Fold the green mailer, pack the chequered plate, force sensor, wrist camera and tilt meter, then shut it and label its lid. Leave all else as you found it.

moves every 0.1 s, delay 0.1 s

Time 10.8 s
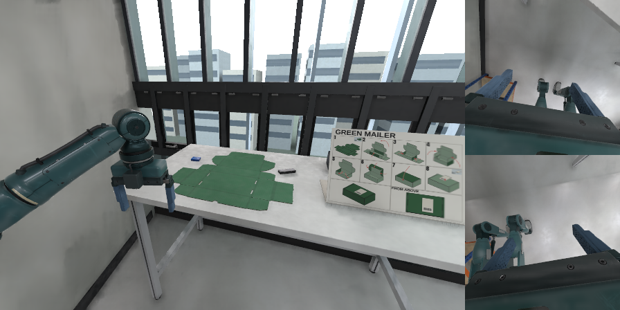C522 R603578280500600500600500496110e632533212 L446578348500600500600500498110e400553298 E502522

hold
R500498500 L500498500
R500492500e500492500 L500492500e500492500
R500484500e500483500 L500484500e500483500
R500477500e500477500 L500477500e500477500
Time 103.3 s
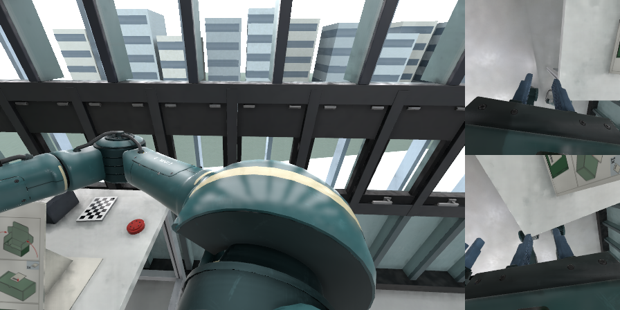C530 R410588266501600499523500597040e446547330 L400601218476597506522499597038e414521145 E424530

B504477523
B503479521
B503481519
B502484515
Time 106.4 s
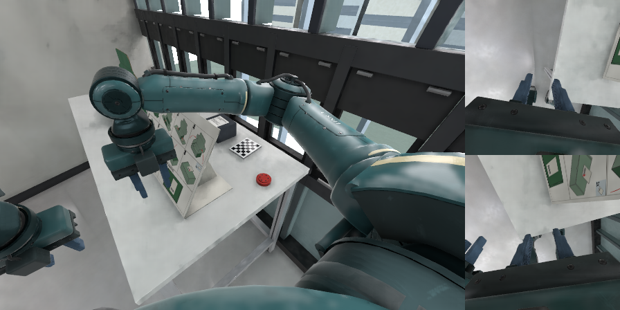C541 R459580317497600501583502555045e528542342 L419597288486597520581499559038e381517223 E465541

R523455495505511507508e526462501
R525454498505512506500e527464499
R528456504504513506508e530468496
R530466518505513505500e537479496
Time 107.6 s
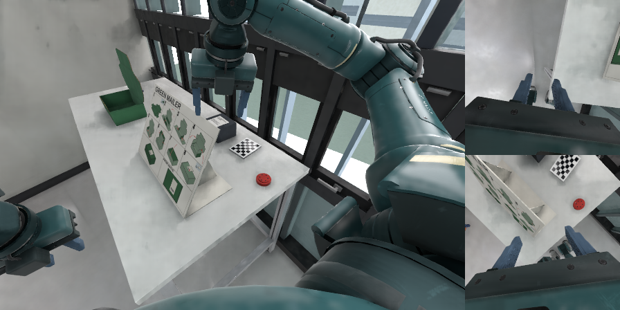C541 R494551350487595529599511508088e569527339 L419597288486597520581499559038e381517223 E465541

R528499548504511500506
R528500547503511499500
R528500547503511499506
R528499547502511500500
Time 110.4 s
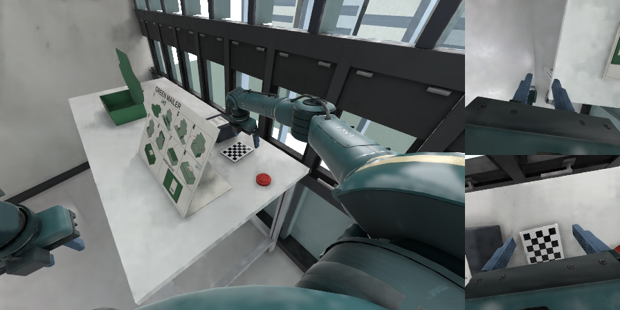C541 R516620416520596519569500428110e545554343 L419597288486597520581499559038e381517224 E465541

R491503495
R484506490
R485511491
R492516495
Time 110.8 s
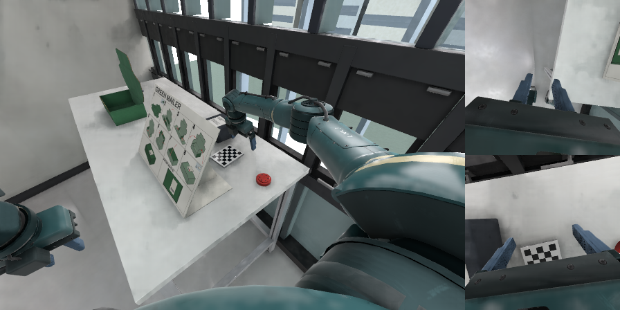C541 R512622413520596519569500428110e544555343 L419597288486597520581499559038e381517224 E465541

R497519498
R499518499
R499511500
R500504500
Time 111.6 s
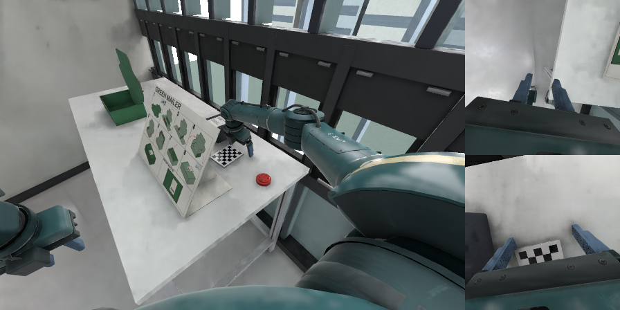C541 R511629412520596519569500428099e541559342 L419597288486597520581499559038e381517224 E465541

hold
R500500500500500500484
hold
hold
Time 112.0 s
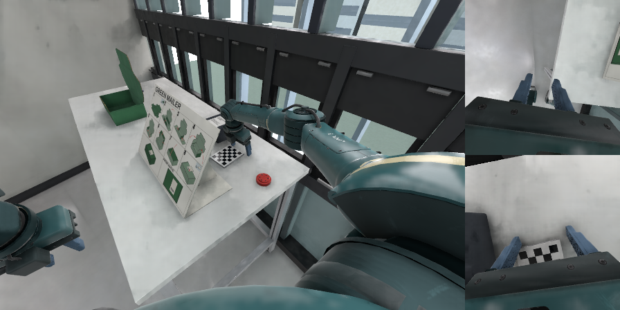C541 R511629412520596519569500428082e541559342 L419597288486597520581499559038e381517224 E465541

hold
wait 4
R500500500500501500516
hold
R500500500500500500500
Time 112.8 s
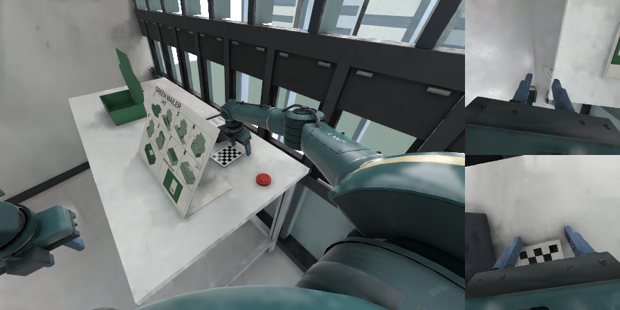C541 R511630412520596519569500427086e541559342 L419597288486597520581499559038e381517224 E465541

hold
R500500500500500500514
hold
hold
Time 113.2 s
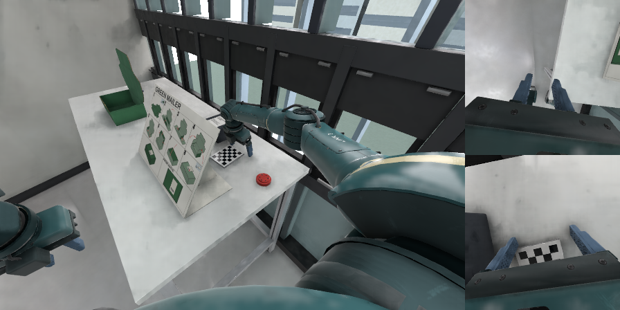C541 R511630412520596519569500427104e541559342 L419597288486597520581499559038e381517224 E465541

hold
R500494500
R500486501
R500479501e506487503
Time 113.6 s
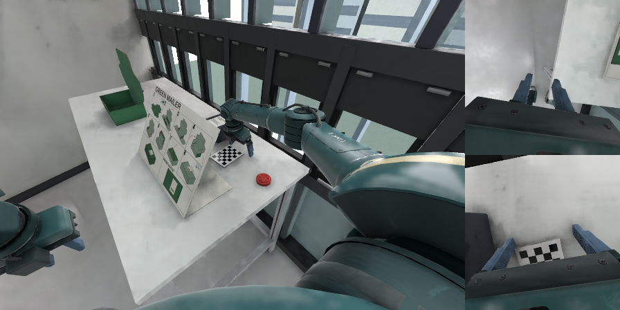C541 R511628412520596519569500427110e541559342 L419597288486597520581499559038e381517223 E465541

R500478500
R500483500
R501492500
hold
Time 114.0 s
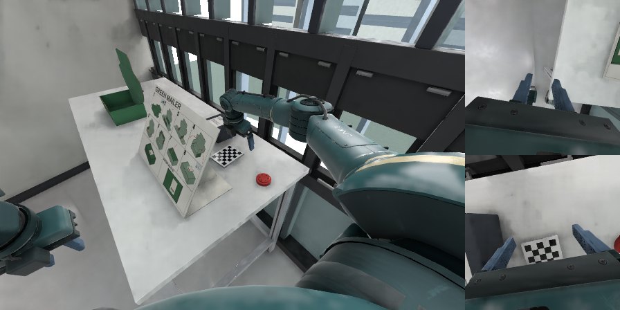C541 R511620412520596519569500427110e544554343 L419597288486597520581499559038e381517224 E465541

hold
R487502493500499500500
R475504487500498500500
R473509487
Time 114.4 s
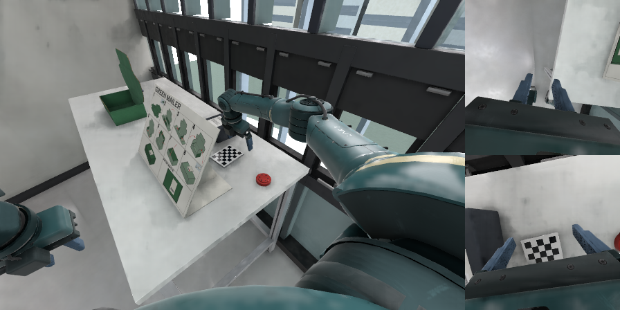C541 R507620410520596519569500428110e543554343 L419597288486597520581499559038e381517224 E465541

R481514490500499500500
R489520494
R496521498
R499515500
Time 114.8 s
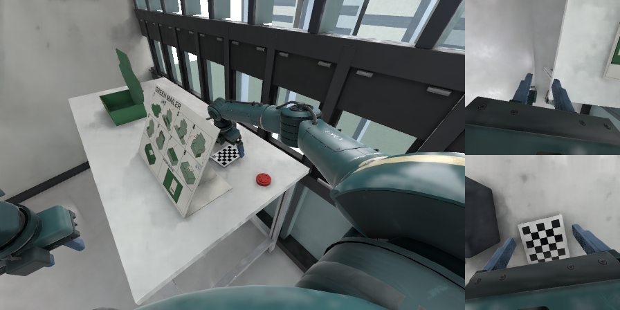C541 R500627407520596519570500429110e538557342 L419597288486597520581499559038e381517224 E465541

hold
R500500500
R500500500500500500486
hold
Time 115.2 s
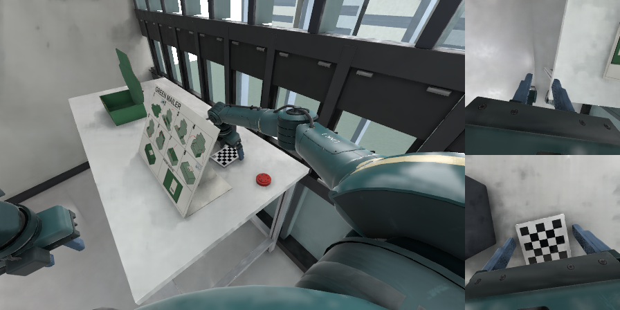C541 R500629407520596520570500429109e537559342 L419597288486597520581499559038e381517224 E465541

R500500500
hold
R501500500500500500484
hold
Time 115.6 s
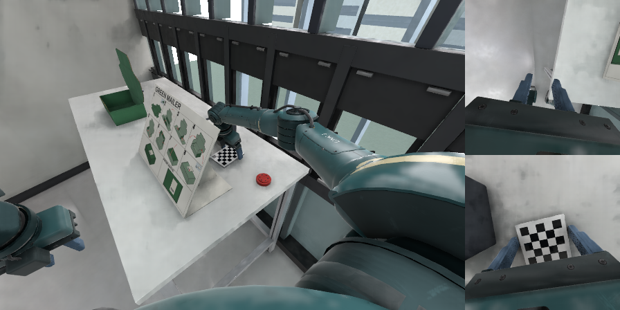C541 R500629407520596520570500429091e537559341 L419597288486597520581499559038e381517224 E465541

R500500500
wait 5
R500500500500500500514
R500500500500500500506
hold
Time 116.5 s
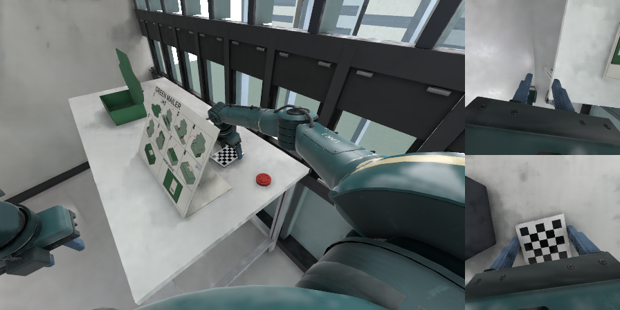C541 R500629407520596520570500429096e537559342 L419597288486597520581499559038e381517224 E465541

hold
R500500500500500500515
hold
hold
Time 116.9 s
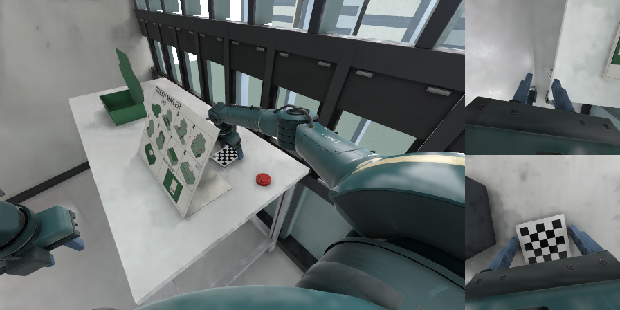C541 R500629407520596520570500429102e537559342 L419597288486597520581499559038e381517224 E465541

hold
R500495500
R500486500
R500479500
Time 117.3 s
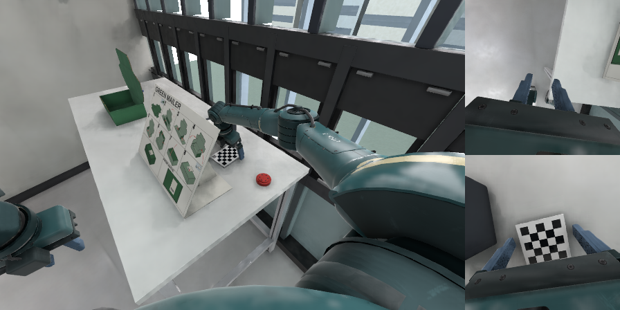C541 R500628407520596519570500429110e537559342 L419597288486597520581499559038e381517223 E465541

R500478500e506486503
R500483500
hold
hold
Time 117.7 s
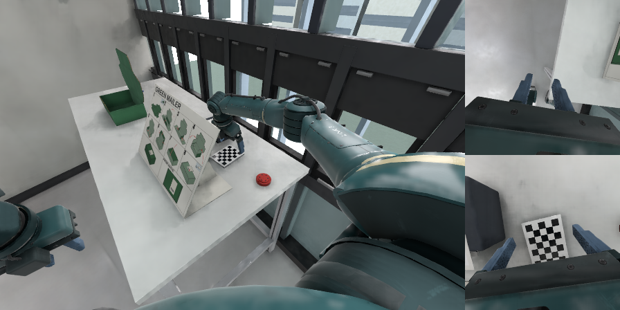C541 R500620407520596520570500429110e540554343 L419597288486597520581499559038e381517224 E465541

hold
R494503494493500507500
R488507488486500513500
R487512487486500514500
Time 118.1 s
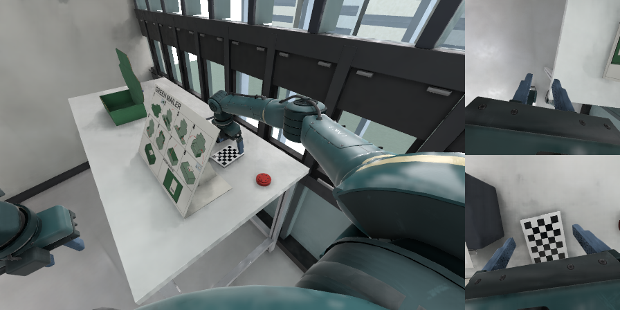C541 R498621405513598513570500429110e540554343 L419597288486597520581499559038e381517224 E465541

R489515490489500511500
R494518494494500506500
R498520498498500502485
R500514500
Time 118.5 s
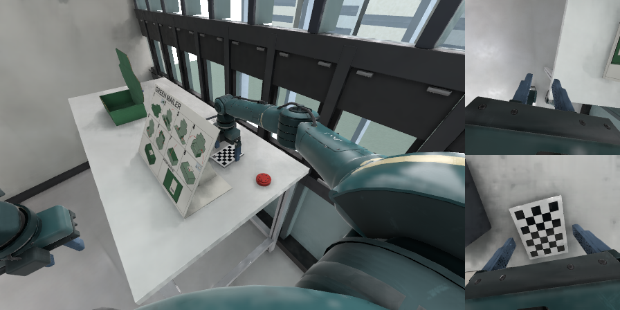C541 R495628402500600500570500429110e537558342 L419597288486597520581499559038e381517224 E465541

hold
hold
R501499500500500500485
hold
